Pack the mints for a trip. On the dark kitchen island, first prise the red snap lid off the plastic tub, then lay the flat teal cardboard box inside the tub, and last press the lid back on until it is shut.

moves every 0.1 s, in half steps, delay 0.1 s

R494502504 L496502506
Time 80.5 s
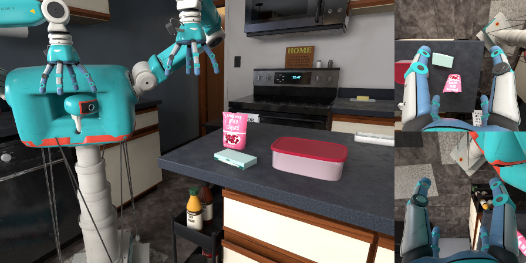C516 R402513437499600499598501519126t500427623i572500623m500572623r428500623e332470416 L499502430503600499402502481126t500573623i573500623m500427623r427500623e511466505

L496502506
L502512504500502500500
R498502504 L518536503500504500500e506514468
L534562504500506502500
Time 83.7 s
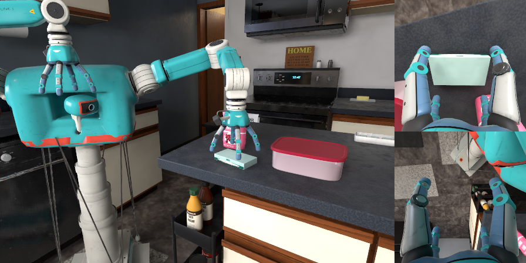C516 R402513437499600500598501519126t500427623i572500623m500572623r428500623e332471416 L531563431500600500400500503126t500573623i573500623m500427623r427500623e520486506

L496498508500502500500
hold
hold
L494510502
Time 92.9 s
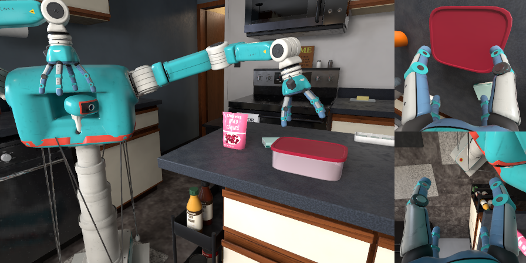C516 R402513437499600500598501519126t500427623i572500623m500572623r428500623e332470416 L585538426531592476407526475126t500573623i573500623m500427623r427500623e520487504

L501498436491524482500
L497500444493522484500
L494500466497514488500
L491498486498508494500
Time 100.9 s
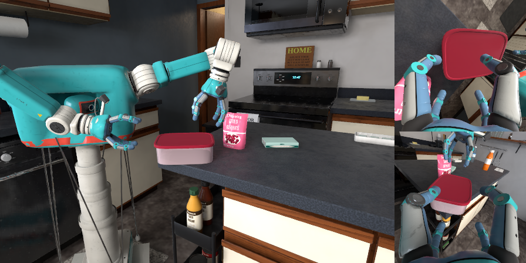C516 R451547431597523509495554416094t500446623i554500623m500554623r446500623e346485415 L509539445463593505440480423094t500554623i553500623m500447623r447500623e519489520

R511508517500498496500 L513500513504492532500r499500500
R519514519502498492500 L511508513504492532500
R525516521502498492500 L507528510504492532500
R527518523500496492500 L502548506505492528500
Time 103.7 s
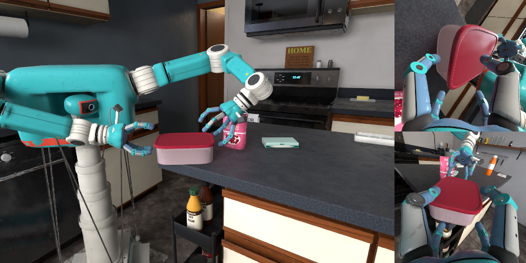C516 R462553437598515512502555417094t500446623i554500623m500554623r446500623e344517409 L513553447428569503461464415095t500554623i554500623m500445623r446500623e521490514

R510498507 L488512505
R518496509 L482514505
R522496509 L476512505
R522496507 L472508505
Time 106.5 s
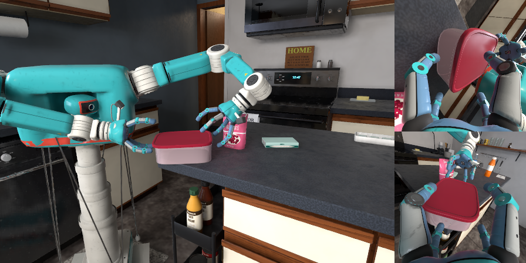C516 R463550437598515511501554416110t500438623i561500623m500562623r440500624e345514410 L512553446428569504462466414110t500562623i560500624m500438624r439500623e521490514

hold
R496498508
R496496508
hold
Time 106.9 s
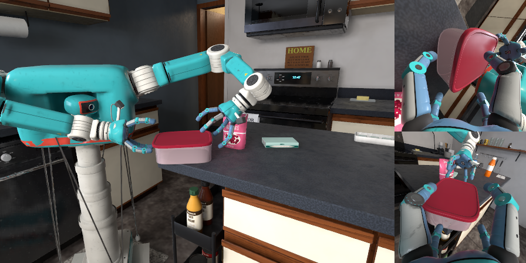C516 R463550437598515511501554416110t500438623i561500623m500562623r438500623e345514410 L512553446428569504462466414110t500562623i561500624m500438624r439500623e521490514

hold
hold
R494498506 L496494506
R486498505 L496486506500498496500
R468496500 L496468506500496492500
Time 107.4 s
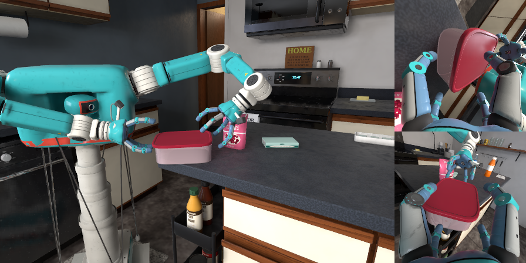C516 R462550437598515511501554416110t500438623i561500623m500562623r438500623e344514409 L512552446428570504462466414110t500562623i561500624m500438624r439500623e521490515

R450492495t500496500i504500500m500503500r496500500 L492450506503494486500t500503501i504500500m500497500r496500500
R435488489t500490500i512500500m500511500r489500500 L484450505503490480500t500509501i512500500m500489500r489500500
R423486482 L476458505503486478500
R415482476t500494500 L466472502505484474500t500507499m500494499
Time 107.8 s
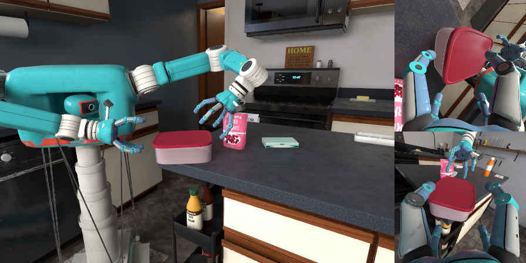C516 R451548434598515511501554416125t500431623i570500624m500569623r431500623e332512404 L510543446437578501464472411125t500568624i570500624m500430624r431500623e520490522

R411478469i501500500 L458484500506484470500r498500500
R416476468 L454488500504484470500
R423480474 L454488500504482470500
R449486485 L454490502504482468500
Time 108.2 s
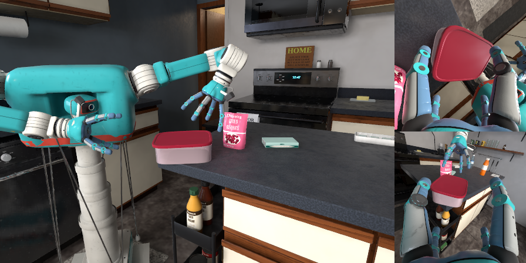C516 R432544426598515511501554416126t500427623i573500623m500573623r427500623e311509401 L503539445456590497470482406126t500573623i573500623m500428623r427500623e519490526

R472494495 L454492500504482468500
R490498501 L454498498506482470500
L454504498506482470500
L454510500504482468500
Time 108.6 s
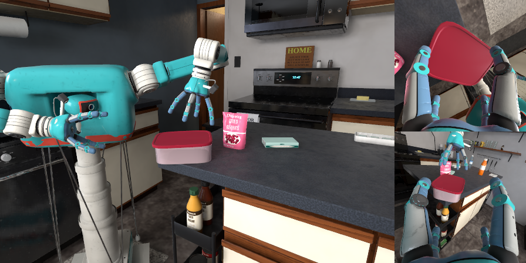C516 R427543424598515511501554416126t500427623i573500623m500573623r427500623e306510401 L494539444480598496480492402126t500573623i573500623m500427623r427500623e519488522

L452512500504482468500
L452514500504482468500e497464410
L454514498504484470500
L456512498503484472500
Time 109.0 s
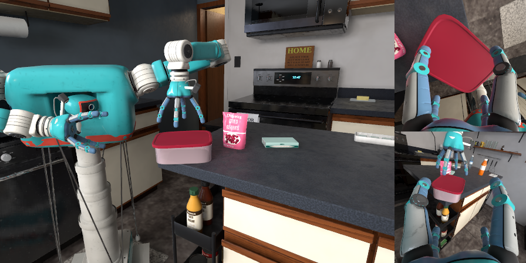C516 R427543424598515511502554416126t500427623i573500623m500573623r427500623e306510401 L485542443505600498491498400126t500573623i573500623m500427623r427500623e519482509

L460512500503484476500
L470508500501490482500
L482504501501494490500
hold
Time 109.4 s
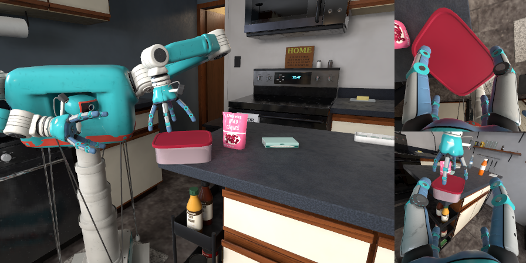C516 R427543424598515511502554416126t500427623i573500623m500573623r427500623e306510401 L479544443521598500500501400126t500573623i573500623m500427623r427500623e516477497

L494500504
hold
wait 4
L494500504
hold
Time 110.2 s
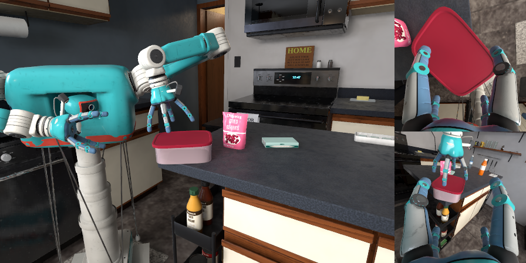C516 R427543424598515511502554416126t500427623i573500623m500573623r427500623e306510401 L478544443522598501501501400126t500573623i573500623m500427623r427500623e516477496

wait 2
Lt500502499i502500499m500498499r498500499
Lt500511495i511500494m500489495r489500495
Lt500522487i522500486m500477487r478500486
Lt500527480i527500479m500473479r473500479
Lt500521481i522500480m500478480r478500480
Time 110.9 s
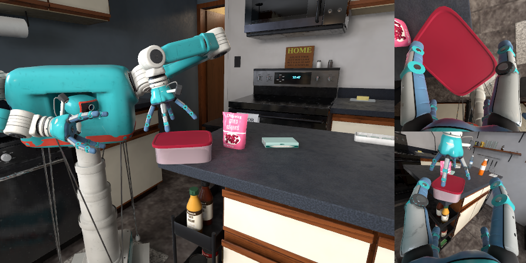C516 R427543424598515511502554416126t500427623i573500623m500573623r427500623e306510401 L478544443522598501501501400126t500594611i592500612m500408612r408500612e516477496

Lt500511488
hold
hold
hold
L494506502
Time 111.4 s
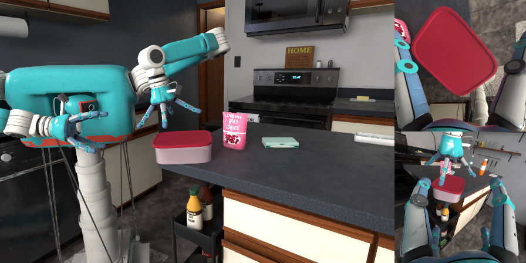C516 R427543424598515511502554416126t500427623i573500623m500573623r427500623e306510401 L478544443522598501501501400126t500604600i602500602m500398602r397500602e516477496

L494516502
L494532504
L496544504t500498502i500500501m500500501r501500501
L500542502t500500501i501500500m500499500
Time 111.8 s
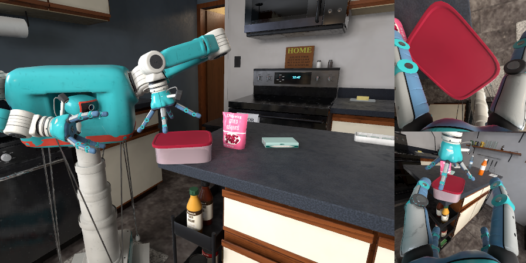C516 R427543424598515511502554416126t500427623i573500623m500573623r427500623e306510401 L478550443522598501501501400126t500603601i602500603m500398602r398500602e516478494

L502536502t500497504i495500505m500505505r505500506
L502532504t500499501i500500499m500500499r498500498
L502528504t500498502i495500505m500505504r502500502
L500520502t500501499i504500496m500496496r498500497
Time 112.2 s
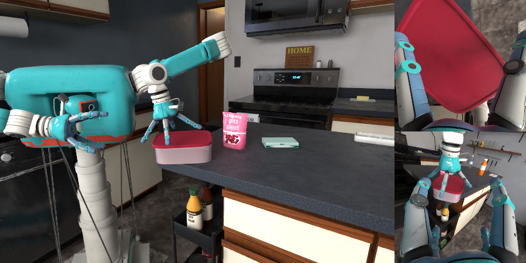C516 R427543424598515511502554416126t500427623i573500623m500573623r427500623e306510401 L480558443521598501501501400126t500601604i597500608m500404609r400500605e517480493

L498512502t500498502i502500498m500498498r503500503
Lt500493506i496500504m500503503r509500508
L496500504t500500499i502500498m500497497r498500498
Lt500499499i500500499m500500499r502500500
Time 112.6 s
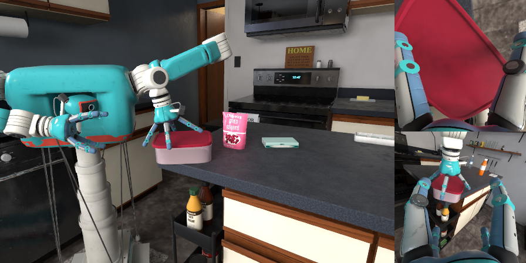C516 R427543424598515511502554416126t500427623i573500623m500573623r427500623e306510401 L480559443521598501501501400126t500598606i598500607m500402607r403500608e517481492

Lt500497501r500500499
Li498500501m500502501
Lt500499501i498500502m500502502r502500502
Lt500496503i494500505m500506505r507500505
Lt500500501i499500500m500501500r499500499
